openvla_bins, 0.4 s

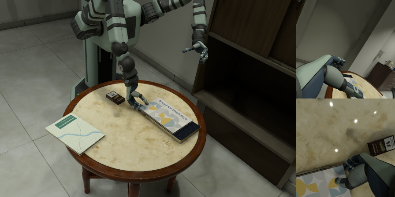R -24 33 1204, 72 68 14, -59 50 63, 34, tips 13 16 104, 18 63 105, 4 62 105, -11 64 102. L 206 -202 1252, -70 49 -53, -71 -43 55, 81, tips 13 10 103, 18 -89 104, 3 -89 105, -11 -90 102. Camera 1340, 10 -79 -61

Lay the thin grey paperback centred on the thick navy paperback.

121 126 130 128 128 128 130 128 128 128 128 128 128 128 129 128 128 128 128 128 128 128 128 128 128 255 128 128 128 128 128 128 128 128 128 128 128 128
